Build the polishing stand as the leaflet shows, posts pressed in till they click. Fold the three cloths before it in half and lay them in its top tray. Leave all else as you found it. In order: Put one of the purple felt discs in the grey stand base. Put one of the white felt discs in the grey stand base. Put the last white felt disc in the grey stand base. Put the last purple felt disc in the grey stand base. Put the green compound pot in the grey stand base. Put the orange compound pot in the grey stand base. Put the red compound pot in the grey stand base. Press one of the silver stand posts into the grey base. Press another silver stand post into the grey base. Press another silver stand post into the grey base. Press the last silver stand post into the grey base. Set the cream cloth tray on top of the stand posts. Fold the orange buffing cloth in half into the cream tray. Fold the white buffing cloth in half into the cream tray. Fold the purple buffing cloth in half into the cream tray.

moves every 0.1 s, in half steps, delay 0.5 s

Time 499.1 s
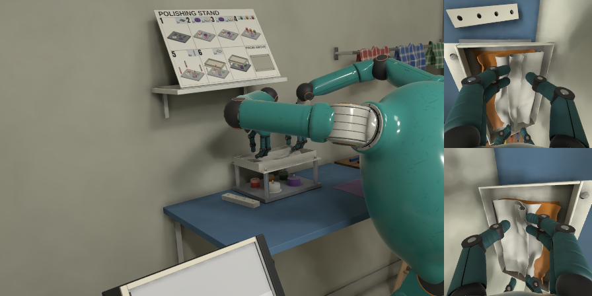C512 R564594687480592533548539421026t500478646i512521646m488521647e648522663 L524593662480592533452461579025t500522645i512479647m488479646e507543574

R496492506t500503500i500499500m500498500 L494502515506498504500t500498500i500502500m500501500
R494494508501500502500t500505498i500496499m500496499 L495502516506500504500t500496499i500503499m500504499
R491498511t500501500i500499500m500499500 L495500516t500500501i500501500m500500501
R490500514t500504499i500497499m500497499 L495502516t500497499i500502499m500502499
R488500515t500499500i500501500m500500501 L494502515t500500501i500501501m500501501
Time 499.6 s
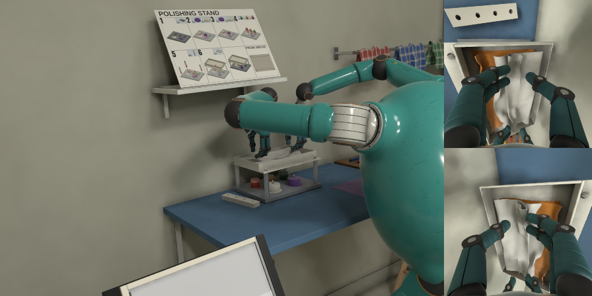C512 R564594687480592534548539422025t500479645i512521646m488521647e648522663 L523593663480592534452461578025t500521645i512480646m488479646e508543575

R489502517t500503499i500498499m500497499 L494502513t500498500i500501500m500501500
R489502517t500499501i500501501m500501501 L494502513t500496499i500503500m500503500
R488502515499500498500t500502500i500499500m500498499 L494502515t500499500i500501500m500501500
R486502515t500499501i500499501m500499500 L494502515t500497499i500503499m500503499
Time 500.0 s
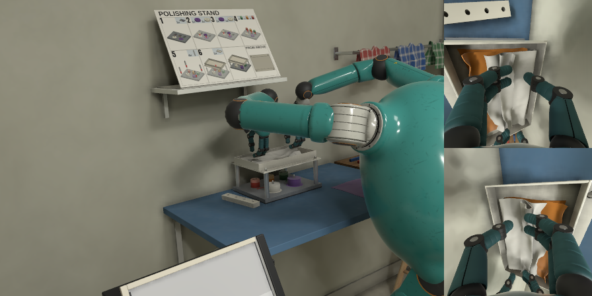C512 R563592689479591534548540422017t500484644i512518646m488517646e647522663 L522593666477590537453457577018t500518645i512483646m488482646e508544576

R486504515t500501500i500499500 L494502513t500500501i500501500m500502500
R490506514497500499500t500504499i500497499m500497499 L495504510497500499500t500499500m500501500
R491510511496500499500t500500501i500500501m500501500 L497508510495500498500t500496498i500503499m500503499
R494516508495500498500t500503499i500498499m500498499 L496510508492500496500t500499500i500500501m500500501
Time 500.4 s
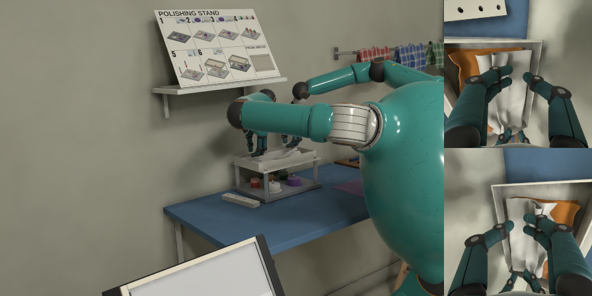C512 R560593693479592534548540422015t500485644i512517646m488516646e645524663 L521593669477590537453457577016t500516645i512484646m488483646e510544578

R498518505494500496500t500498501i500499501m500500501 L496510506489500493500t500497499i500502499m500503499
R500518500492500496500t500502499i500499499m500499500 L499510503489500493500t500495499i500504499m500505499
R503516497492500496500t500505498i500497499m500497499 L501510497489500493500t500503501i500499500m500500501
R506512492495500498500t500498501i500499501m500500501 L506508492492500494500t500504502i500498501m500498501
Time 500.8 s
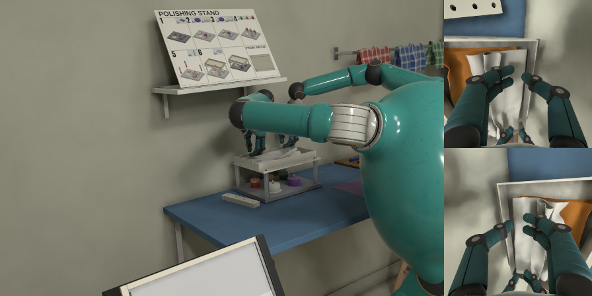C512 R558593696480592533549539422013t500486645i512516646m488515646e641527662 L520594672478591536452458577012t500515645i512486646m488485646e511545580

R508506487497500497500t500497501i500500501 L508504487
R509504484e506490500 L509504482497500499500
R509502484497500499500e508484499 L509502482
R511500483e510488503 L511500483
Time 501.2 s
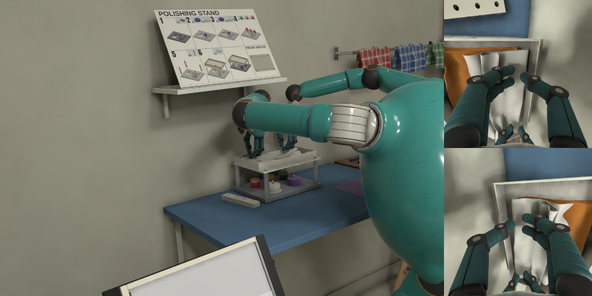C512 R557597697482594529549534420011t500486645i512515646m488514646e639531662 L519596673482594529451465580006t500511644i512488645m488488646e514546583

R511502483 L511502483
R509498484 L509498484
R509498484 L509500484
R508500487 L508500487
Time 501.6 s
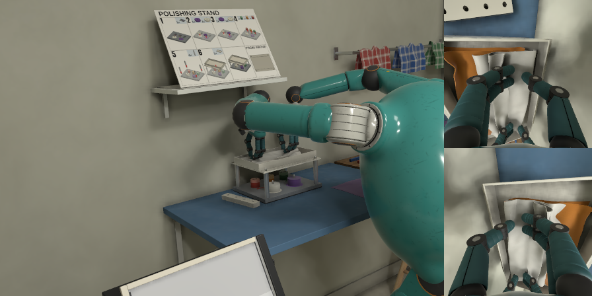C512 R559599694484595526550530419012t500486645i512514647m488514647e639531662 L521598670484595525450470581011t500515646i512486646m488486647e514546583

R507500489 L505500490
R504500494 L504500494
R503500497 L503500497
hold
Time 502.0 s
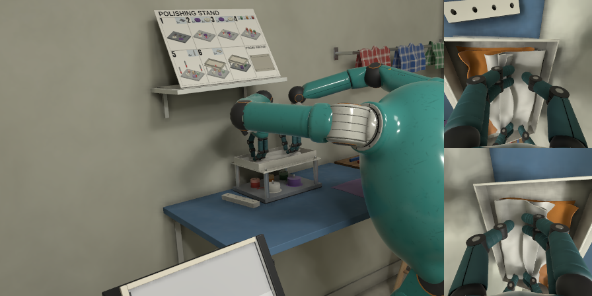C512 R561599691484596525550530419012t500485645i512514647m488514647e642529663 L523598667484595525450470581012t500515646i512486646m488486647e512546581

hold
hold
R501500497 L501500497
R502500495 L502500495497500499500
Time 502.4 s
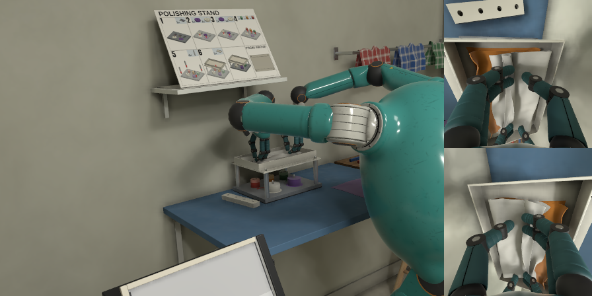C512 R562599688484595525550530419012t500485645i512514647m488514647e643527663 L524598664484595525450470581012t500515646i512486646m488486647e511546579

R504500494497500499500 L504500492
R506500492497500497500 L506500492497500497500
R508500487497500497500 L507500489495500498500
R509500484497500497500 L507500489495500498500
R510500486495500498500 L507500489495500498500
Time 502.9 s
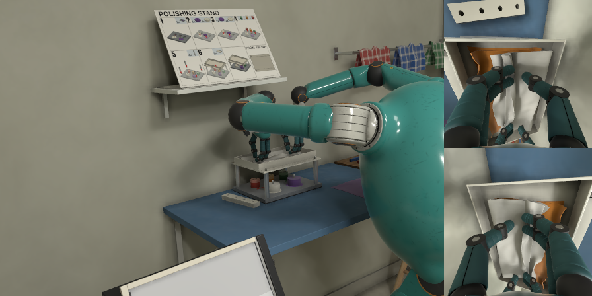C512 R563599688484596525550529419012t500485645i512514647m488514647e644527663 L525598664484596525450471581012t500515646i512486646m488486647e510546579

R510500486494500496500 L506500487494500496500
R510502486494500496500 L508500487
R507502485495500498500 L506502487497500497500
R506500487 L505502490495500498500
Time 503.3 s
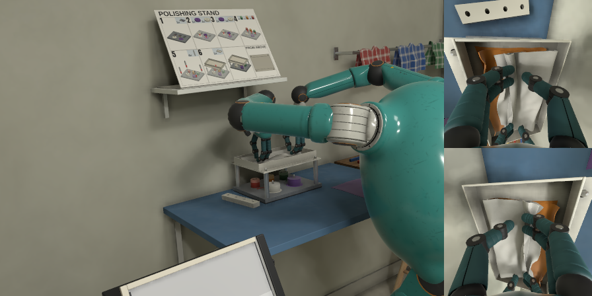C512 R564599686486596523551527418012t500485645i512514647m488514647e644527664 L526598662486596522449473582012t500515646i512486646m488486647e510546579

R506500492497500499500 L504500492
R504500494 L504500494497500499500
R503500497497500499500
hold
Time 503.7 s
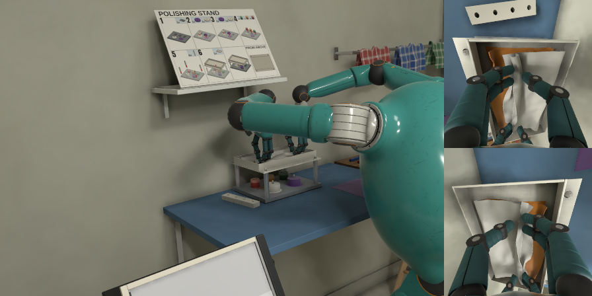C512 R566599683488597520551523417012t500485645i512514647m488514647e645527664 L527598659488597519449477583012t500515646i512486646m488486647e510546578

R500500500 L500500500
hold
hold
R500498500503500501500 L500496500503500501500
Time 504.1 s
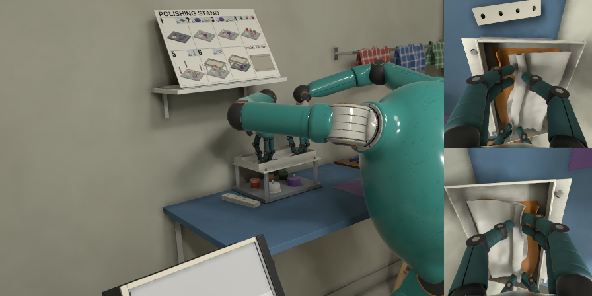C512 R567599680489598518551521417012t500485645i512514647m488514647e646527664 L528598657490598517449480583012t500515646i512486646m488486647e510546578

R498494501505500502500t500499500i500501500m500501500 L500494500505500502500t500501500i500499500m500499500
R499490503510500505500 L500490500510500505500
R499488503515500507500t500498500i500502500m500502500e511476496 L502488499513500508500t500502500i500498500m500498500
R498486501518500511500 L502484499518500511500m500499500
R502482499519500513500t500497500i500503500m500503500 L503480497521500512500t500503500i500497500m500497500
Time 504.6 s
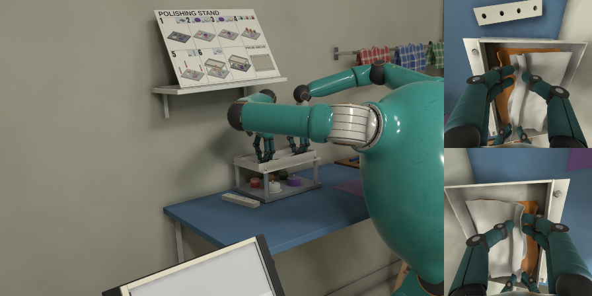C512 R567599680489598518551521417012t500485645i512514647m488514647e646526664 L528598657489598517449480583012t500515646i512486646m488486647e510545578

R510478492519500513500i500503500 L508476487519500513500t500503500
R518474485517500511500t500496500i500504500m500504500 L516474478517500511500t500504500i500496500m500496500e487480475
R530474475513500508500t500496500i500504500m500504500 L526472470513500508500t500504500i500496500m500496500
R542476469510500505500t500496500i500504500m500504500 L534476463510500505500i500496500m500496500
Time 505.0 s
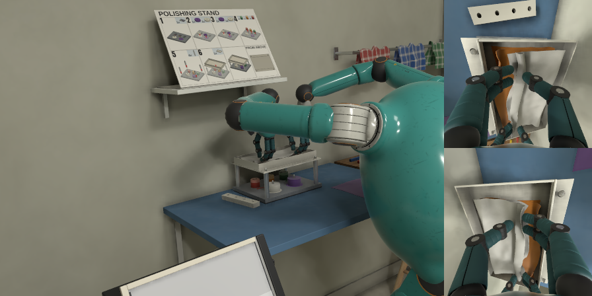C512 R567597681485595526550530419015t500484645i512515647m488515647e647524664 L529596657485596525450471581014t500516646i512485646m488485647e508545576

R550478468505500502500t500497500i500504500m500504500e543466496 L540478461505500502500t500503500i500496500m500496500
R555484469t500496500i500504500m500504500e548472498 L544484462t500504500i500496500m500496500
R558488472497500499500 L548488467497500499500
R562496477494500496500t500497500i500503500m500503500 L551496470493500498500t500504500i500497500m500497500
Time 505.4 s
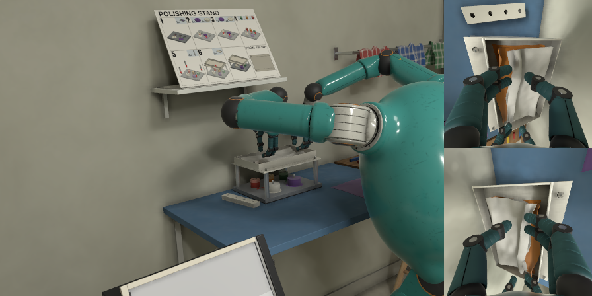C512 R569592679477590538547544424021t500480645i512519647m488518647e652518664 L531590654477590538453456576021t500520646i512482646m488482647e505542570

R560498484492500494500t500498500 L554498478490500497500t500502500
R562506490489500493500t500497500i500503500m500503500 L557506483489500493500t500503500i500497500m500497500
R565512493489500491500t500498500 L559510486487500492500
R563512493489500491500t500498500i500502500m500503500 L557512489487500492500t500502500i500497500m500497500
